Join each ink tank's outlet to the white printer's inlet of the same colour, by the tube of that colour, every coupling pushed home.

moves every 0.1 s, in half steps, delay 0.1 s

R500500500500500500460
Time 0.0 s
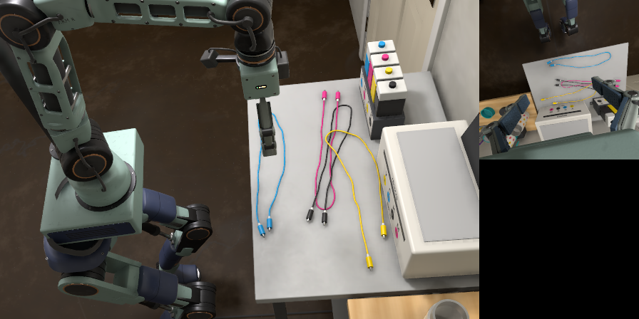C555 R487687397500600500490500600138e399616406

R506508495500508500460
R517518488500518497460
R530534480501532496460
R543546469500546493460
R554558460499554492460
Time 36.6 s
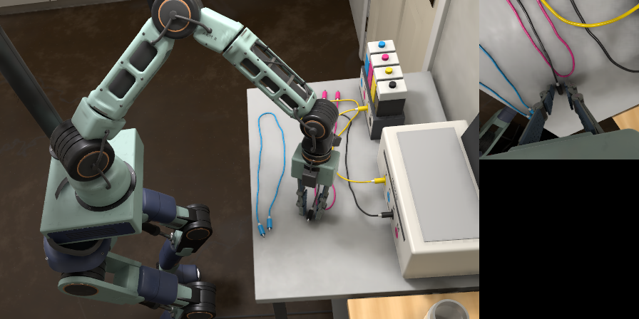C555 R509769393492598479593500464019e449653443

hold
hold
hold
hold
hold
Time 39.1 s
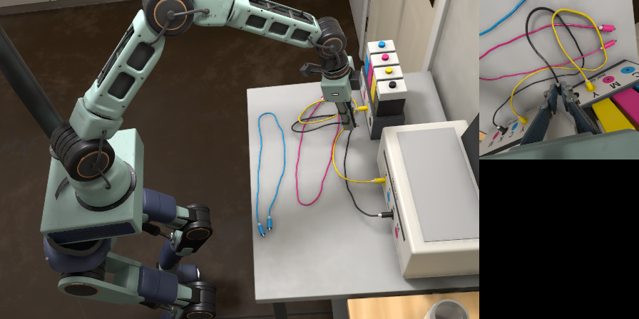C555 R539756451521598496516500599011e447650440

R518516509501474498500
R512506501501488498500
hold
hold
hold
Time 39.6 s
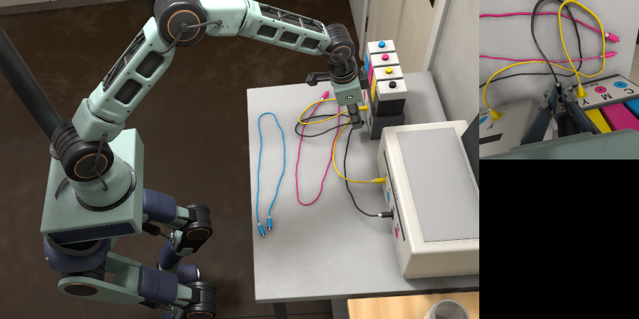C555 R543759453522598501498499600011e450651438

R504498501500500497500
R510498500499500494500
R514498501
R517500500
R518500499501500498500
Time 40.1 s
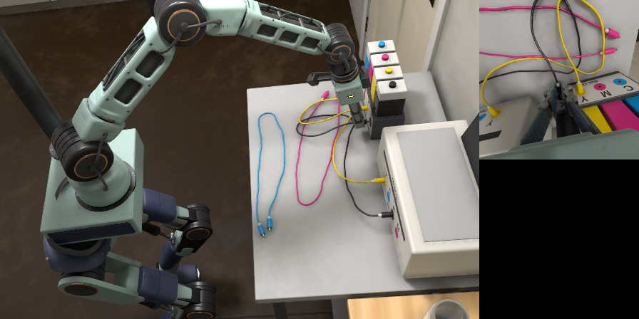C555 R545759453524597500498500600011e451653439

R521498498502500494500
R524496498500500493500
R527494497499502492500
R527494497502502491500
R530494497
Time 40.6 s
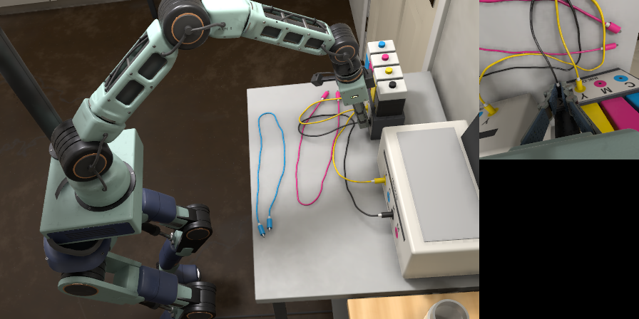C555 R547759453525597501498500600011e452654438

hold
hold
R513496500499500494500
R500498500498500499500
R497500500
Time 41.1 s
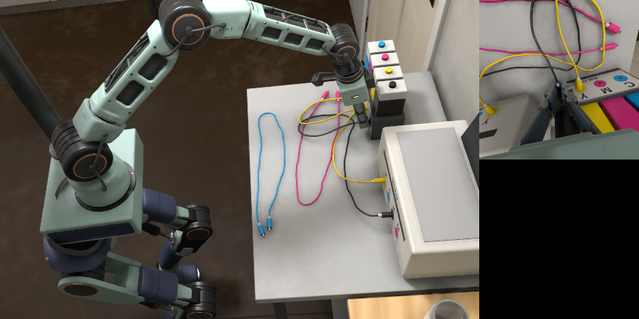C555 R547759453524597501498500600011e452654438

R496500499
hold
hold
R497500500500500503518
hold
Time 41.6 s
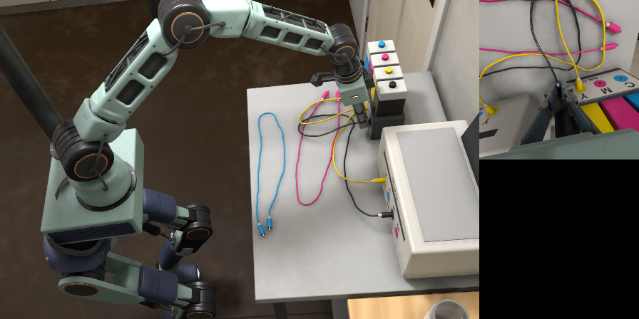C555 R547759453525597501498500600012e451653438

hold
hold
R498496499
R498482499500498500500
R494466501500494500500
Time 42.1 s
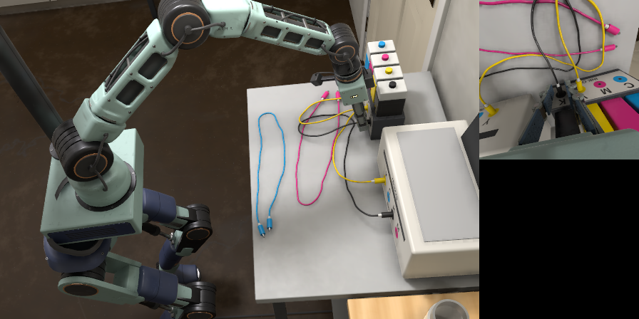C555 R546758453524597501497499600029e451652438

R491464506500480500500
R484472511500466500500
R482484521500454500500
R479492532499446502500
R483496540499444502500
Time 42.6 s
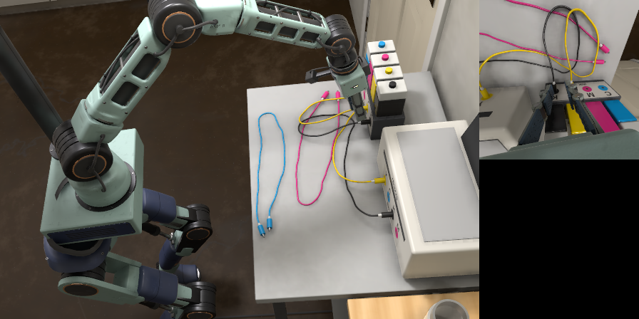C555 R542751457522597509464500593029e449647433

R485500546499444502500
R489500549499444502500
R489500549500444500500
R489500549500444500500
R487500548499444502500
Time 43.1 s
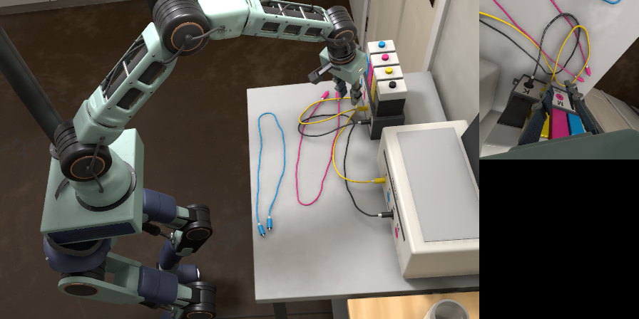C555 R539751470515597517422500562029e452650430

R489504549499442502500
R490506547500444500500
R492510541500446500500
R494512535500450500500
R495512524500462500500
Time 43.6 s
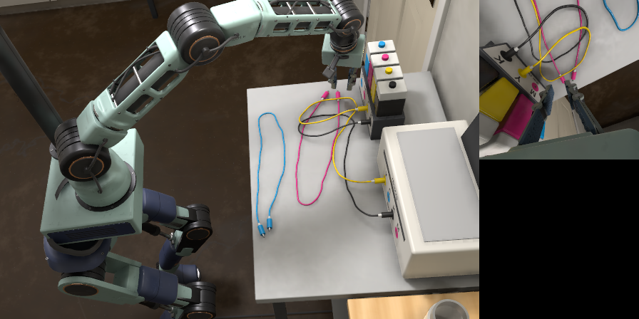C555 R536753482503598521401500516029e458659431

R496508515500478500500
R498504506501490498500
hold
R500500500500500500500
hold
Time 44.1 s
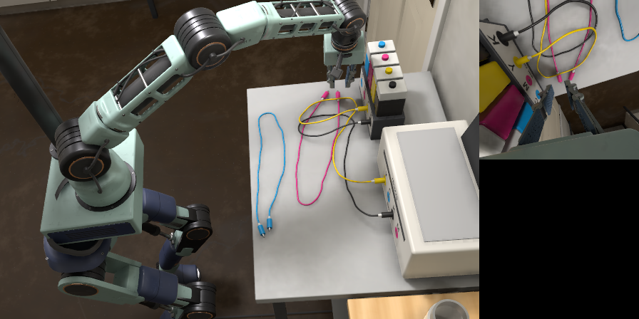C555 R536754484502598521400500505029e460661431

hold
hold
R498526506500502500491
R499552512
R499564512500502500500
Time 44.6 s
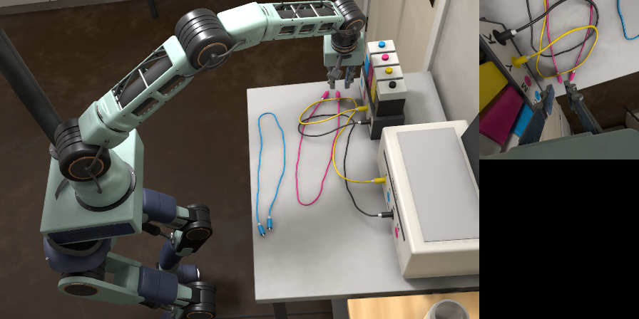C555 R536760485501598521400500506020e461663433

R500554510
R499538504
R500524500
R500512493
R501504488
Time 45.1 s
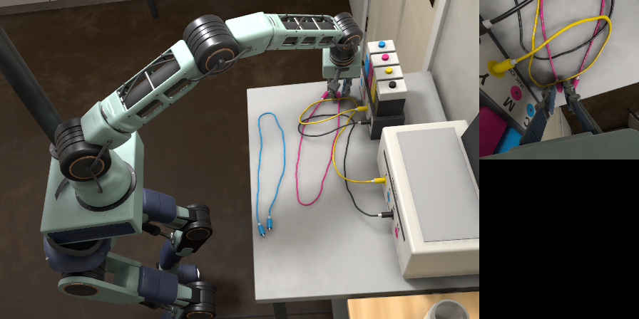C555 R535769486502598521400501506020e462667433

R500502490
R499502494
hold
hold
hold
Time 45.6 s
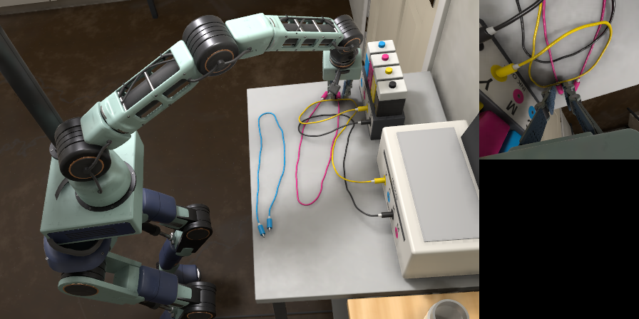C555 R536769485502598521400501507020e462666433

R500502500500500500479
hold
hold
hold
hold
hold
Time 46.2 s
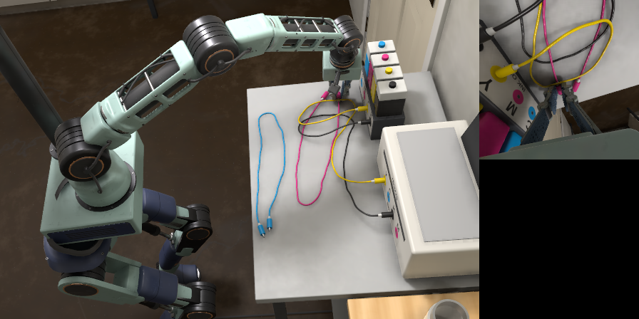C555 R535769485502598521400500507011e462666433

R500492500500506500500e494492508
R500476500500512500500
R500458500500526500500
R501444496499542502500
R500440493499556502500
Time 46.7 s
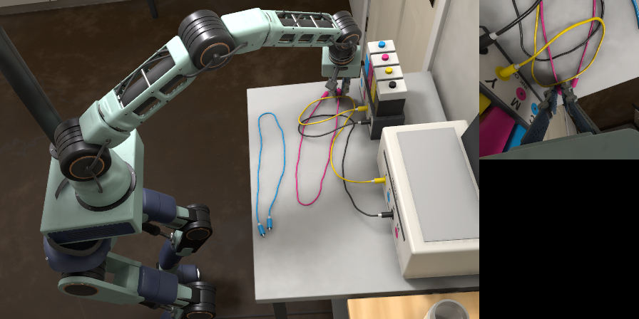C555 R536763484505598521402500521011e458660434

R503448490500562500500
R505466484500562500500
R507482480499562502500
R507492480499564502500
R506498482499564502500
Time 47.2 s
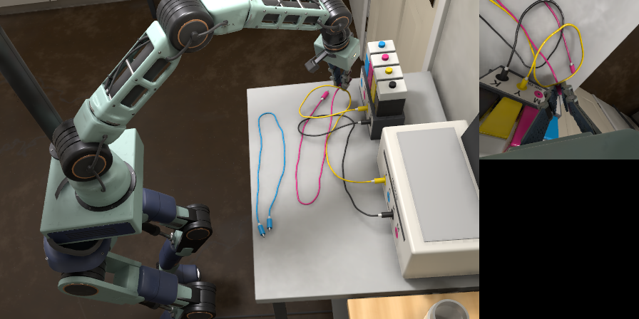C555 R537753481515598515429500571011e451652438

R509506482498564499500
R512514484498564499500
R511524488500562500500
R513528492500558500500
R515524496500544500500
